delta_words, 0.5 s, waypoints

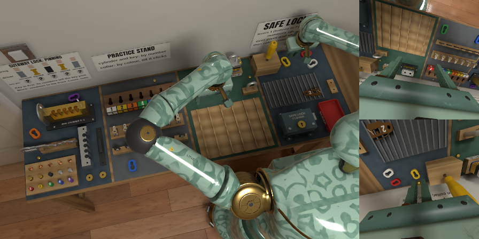R 453 1129 719, -1 99 15, -98 2 -21, 11. L 105 1009 467, 1 100 1, -98 1 -22, 84. Base. Camera 1258, 0 93 36, 100 0 0

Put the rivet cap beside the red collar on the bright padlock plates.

R left 110 up 16 near 59 tipaway 0 close 11 L right 0 B500500500
